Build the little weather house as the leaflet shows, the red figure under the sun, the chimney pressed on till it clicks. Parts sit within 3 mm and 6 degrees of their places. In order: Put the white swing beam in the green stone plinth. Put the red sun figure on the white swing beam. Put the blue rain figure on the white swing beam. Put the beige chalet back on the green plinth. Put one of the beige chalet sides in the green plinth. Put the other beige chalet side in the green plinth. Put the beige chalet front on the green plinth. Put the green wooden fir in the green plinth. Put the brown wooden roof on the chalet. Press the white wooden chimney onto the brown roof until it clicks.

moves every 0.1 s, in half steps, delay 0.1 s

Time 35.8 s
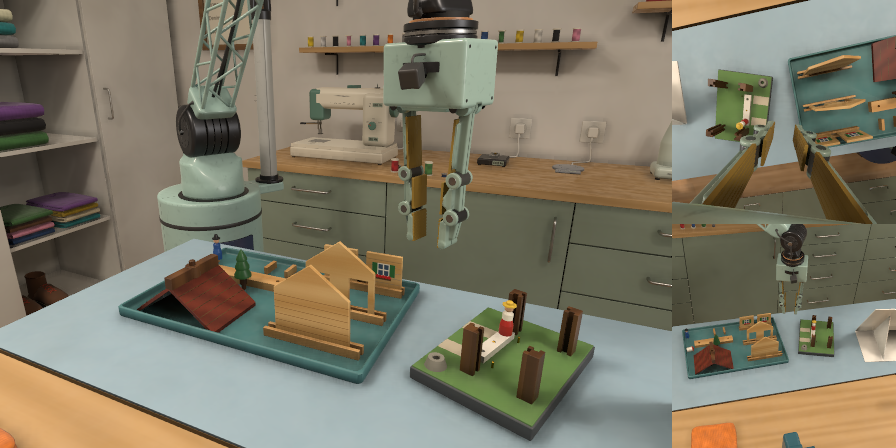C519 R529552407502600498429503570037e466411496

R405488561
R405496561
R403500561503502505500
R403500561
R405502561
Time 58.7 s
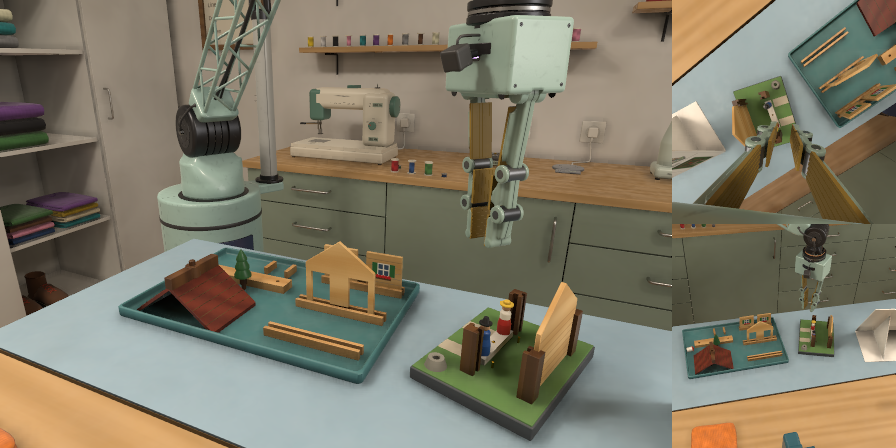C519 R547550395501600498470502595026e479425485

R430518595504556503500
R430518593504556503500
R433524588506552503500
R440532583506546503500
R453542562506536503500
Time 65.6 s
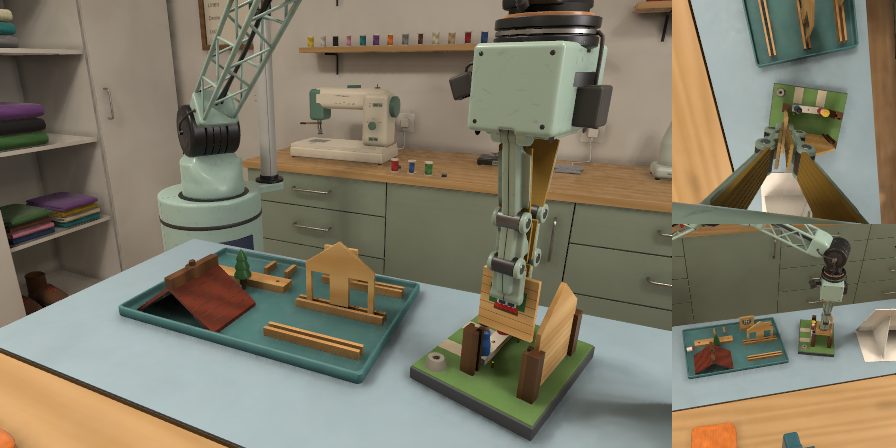C519 R548557365499600500569501572004e485449463

R500516500
R500510500
R500506500
hold
hold
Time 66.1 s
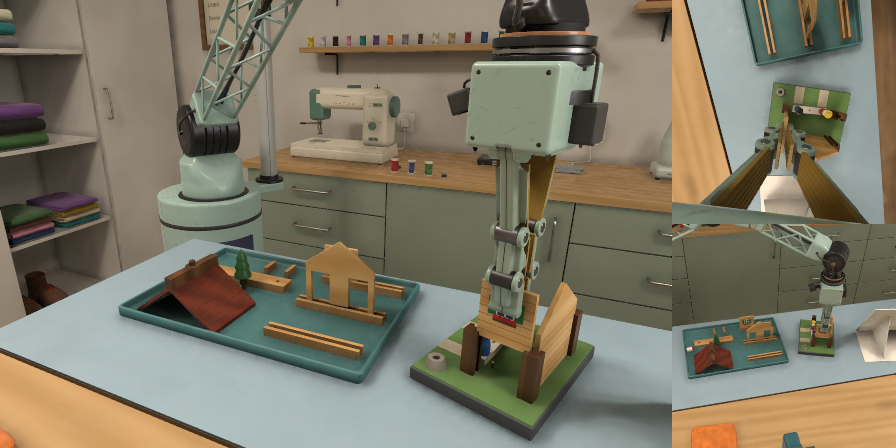C519 R548560365500600499569501572004e485450462

hold
R500516500
R500532500
R500546500
R500548500
R500542500
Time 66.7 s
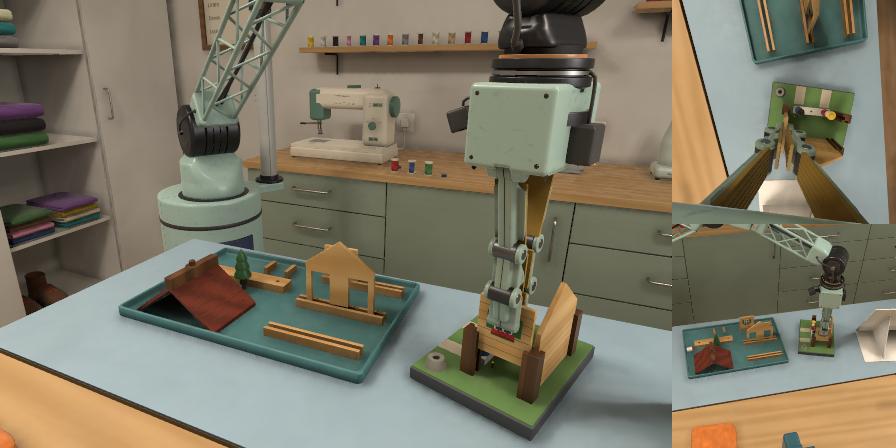C519 R548566365499600500569501572004e486451461

R500530500
R500520500
R502516500
R500508500
hold
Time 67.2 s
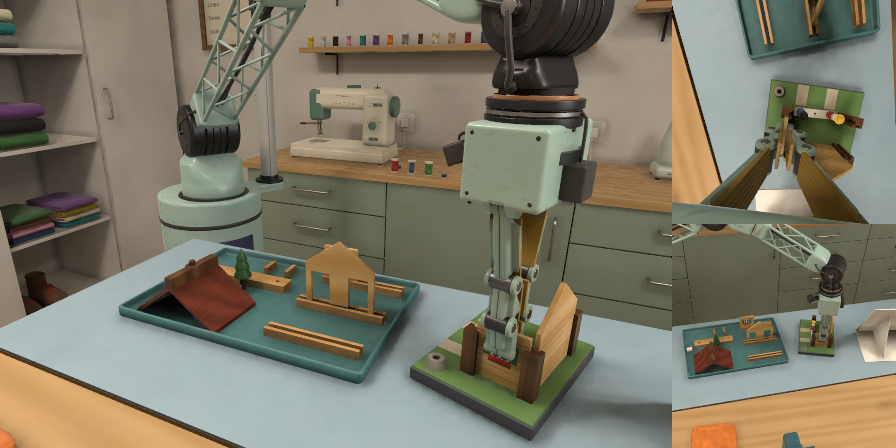C519 R548574365500600499569501572004e487453460

hold
R500500500500498500512
hold
hold
hold
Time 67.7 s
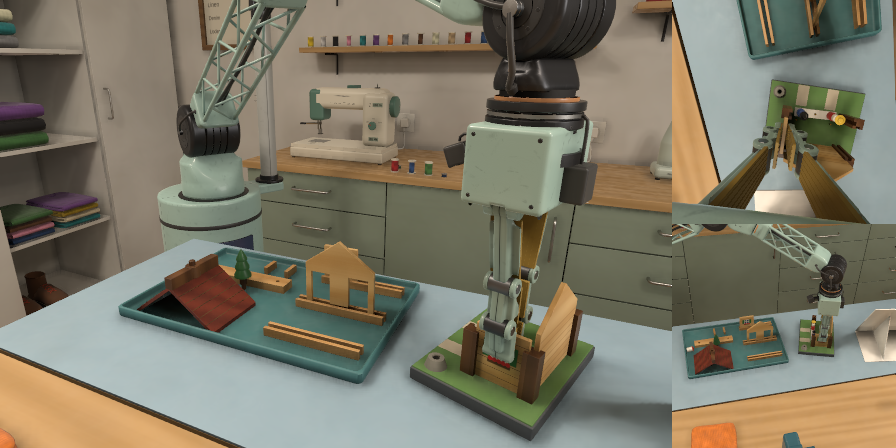C519 R548574365499600499569501573018e487454460

hold
R500500500
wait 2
R500484500
R500464500
R500440500
R497428504500500500508
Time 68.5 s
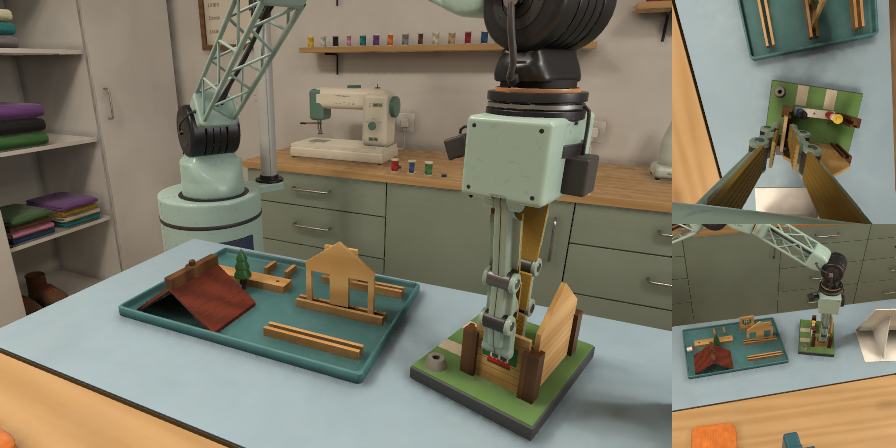C519 R548570365500600499569501573018e486452461

R490420517502498500500
R477422537502496500500
R461448561500492500500
R448478584502490500500
R443496591502490500500
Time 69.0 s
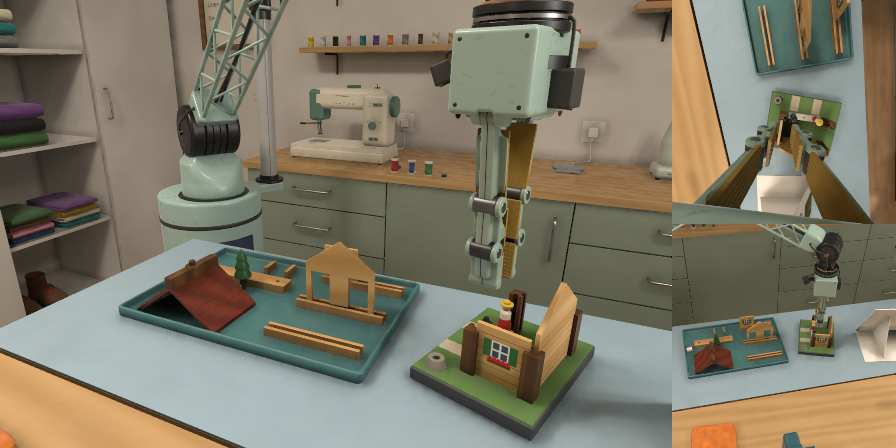C519 R543552373500600499566501575026e480438470

R443496591502488502500
R443492593504488503500
R443496593504488503500
R441496593504488503500
R443494591504488503500
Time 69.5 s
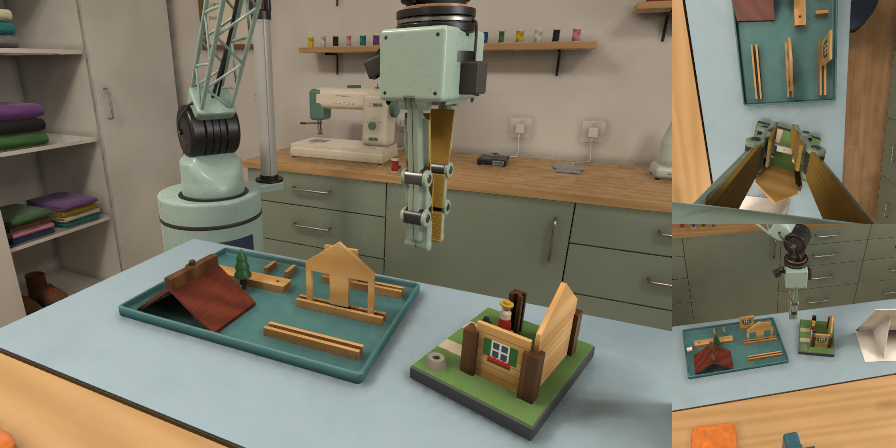C519 R526551400501600497557502582026e466412493

R443496591506488503500
R443498593506488503500
R443500593506488503500
R445504589506490503500
R451524580506490503500
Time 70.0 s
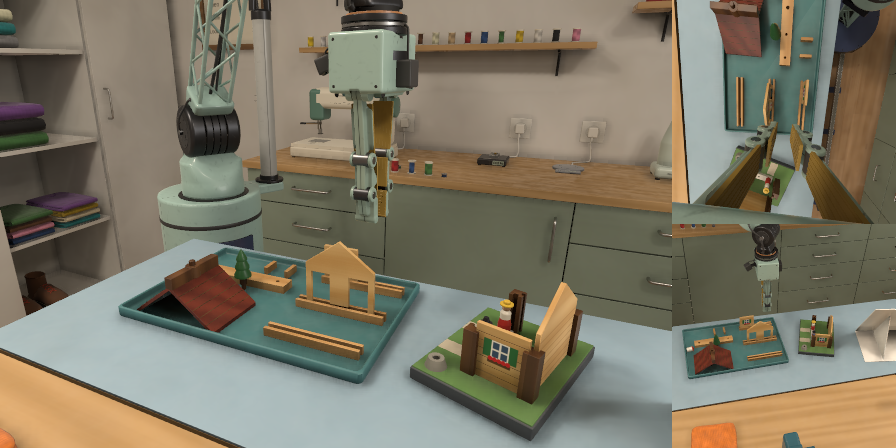C519 R511550425501600498547501588026e455399510

R458546567504492503500
R471560546504494503500
R484560530
R492548513504498503500
R497528506
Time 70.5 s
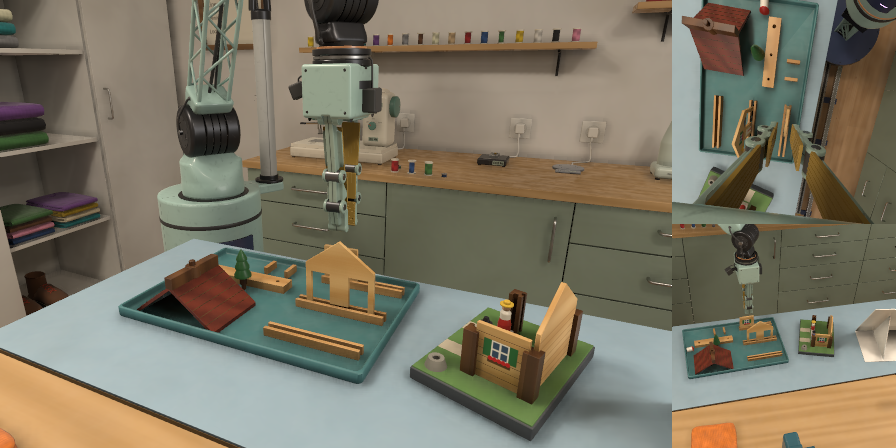C519 R502564439500600499542501591026e454399511

R500512502
hold
hold
hold
R498516500
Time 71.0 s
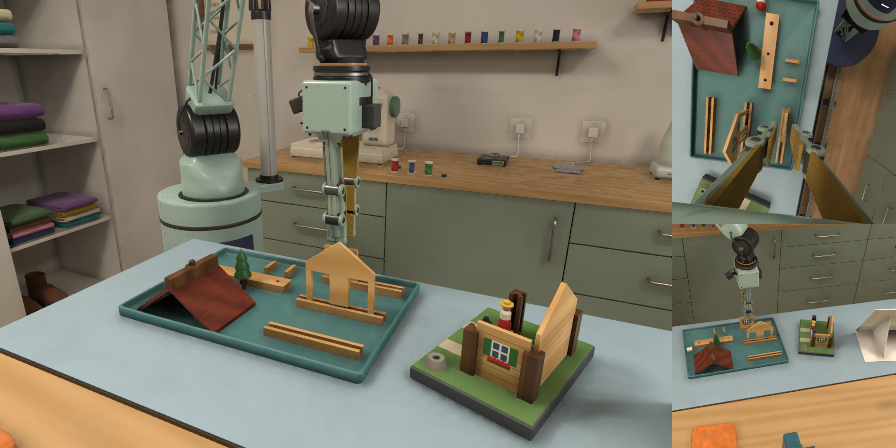C519 R502566439500600500542500591026e455399510

R498532502
R500546500
R500544502
R500536500
R500524500
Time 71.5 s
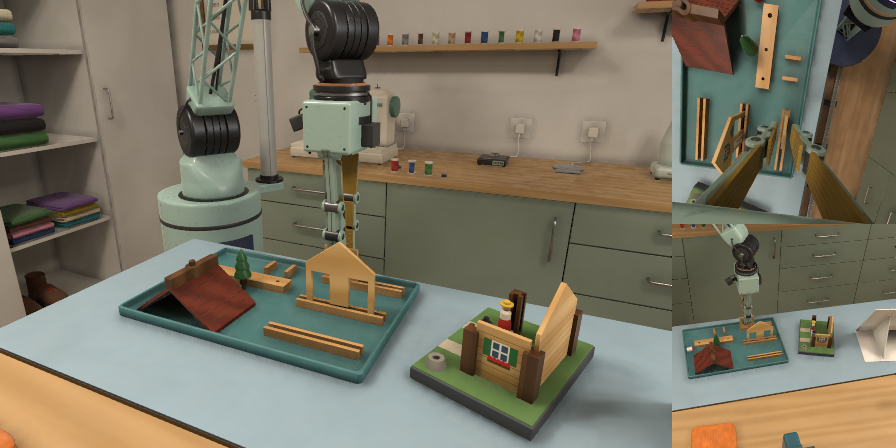C519 R502576439500600500542500591026e459403504

hold
R500502500
hold
R500500500500500500474
hold
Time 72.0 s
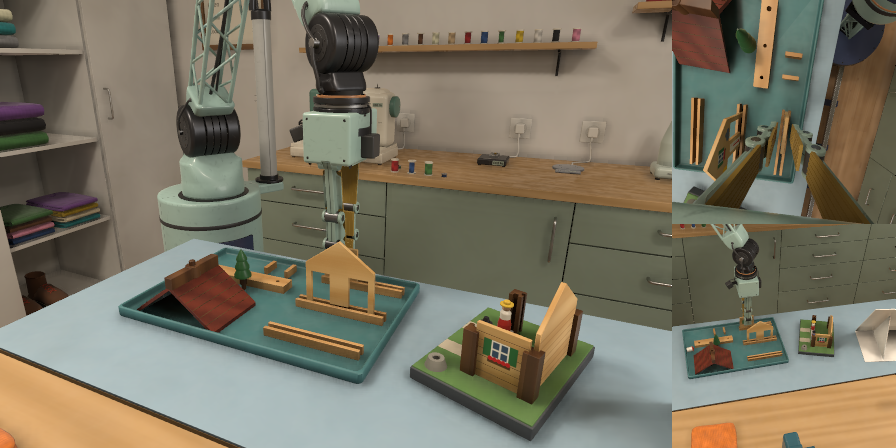C519 R502578439500600500542500591026e459404504

hold
hold
hold
hold
hold
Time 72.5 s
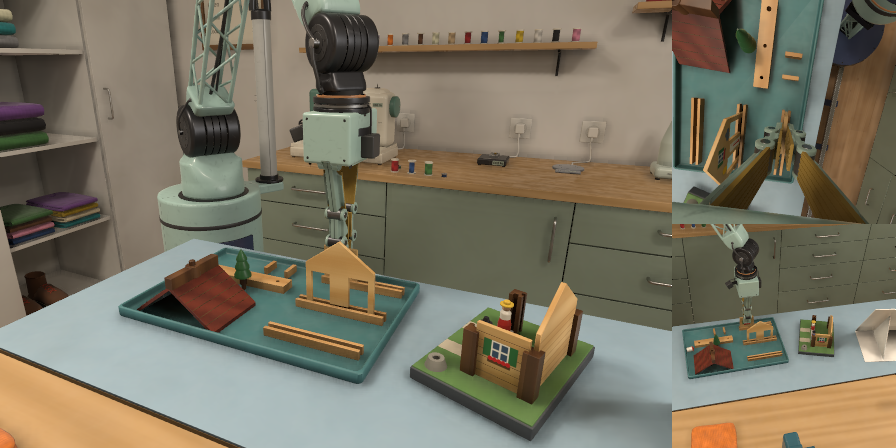C519 R502578439500600500542500591004e459404504

hold
R500484500
R502464498
R514440490500502500500
R532434476500504500500
R554442459502508500500
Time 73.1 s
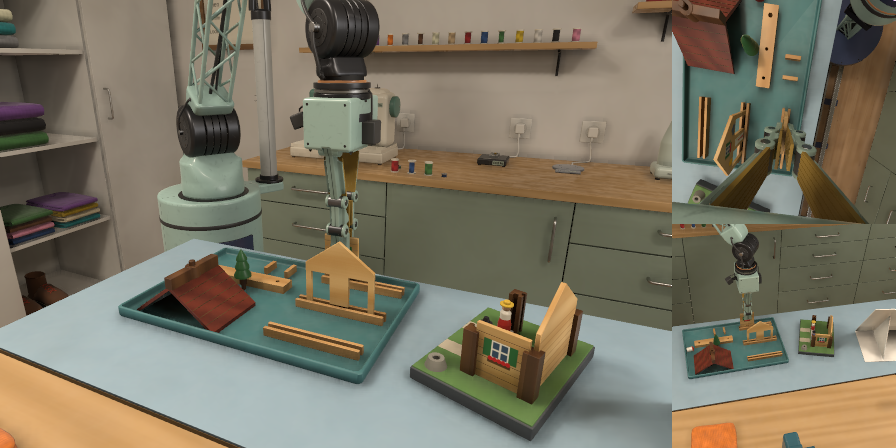C519 R503570438500600499542501591004e457401508

R570456445502510500500
R579464438502510500500
R582466437498512498500
R581464439496512497500
R579466438496512497500
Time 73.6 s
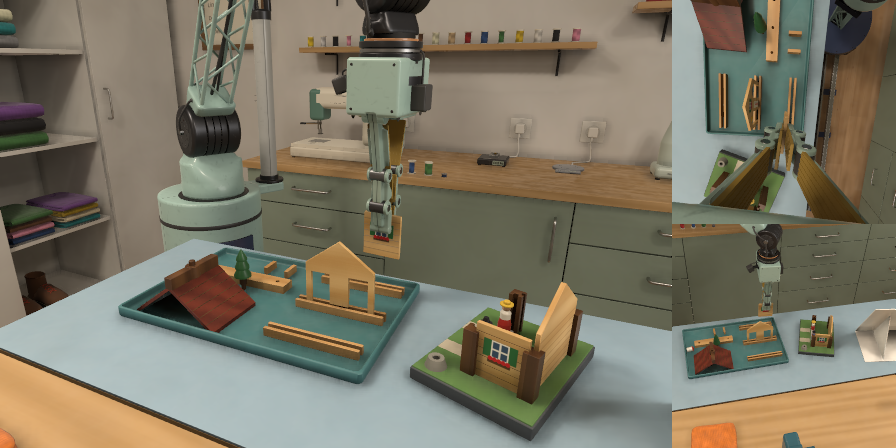C519 R523556423499600501552500586004e466408501

R580466436498510498500
R582466437498510498500
R581466439498512498500
R581466439496512497500
R580466436496510497500
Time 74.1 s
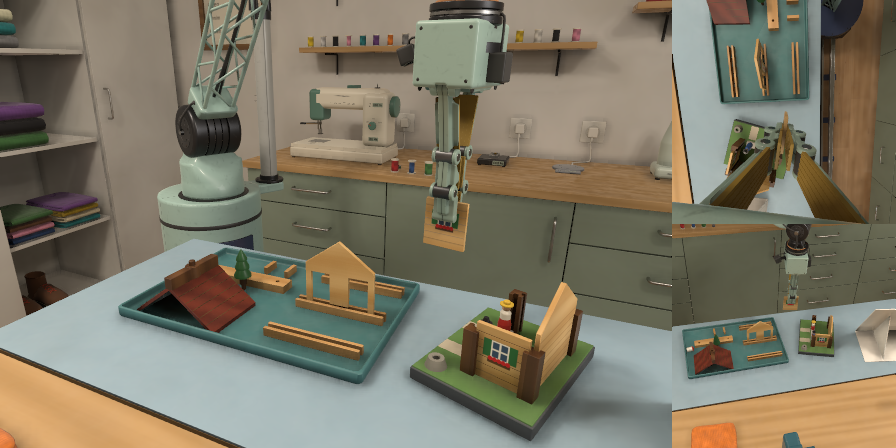C519 R542547408499600501559500581004e476417493

R579466438498510498500
R579468438498512498500
R577472440498512498500
R563490450496508497500
R547510464496506497500
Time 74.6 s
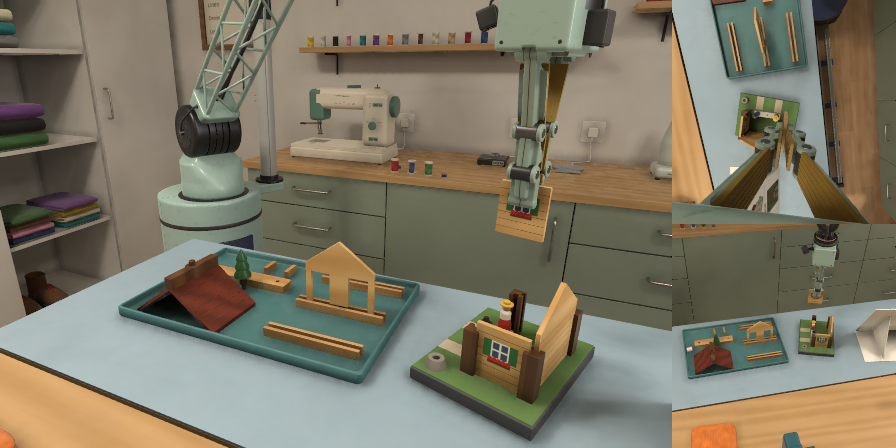C519 R562537392498600501567500574004e489434481

R525522479
R509524491
hold
hold
R498500500
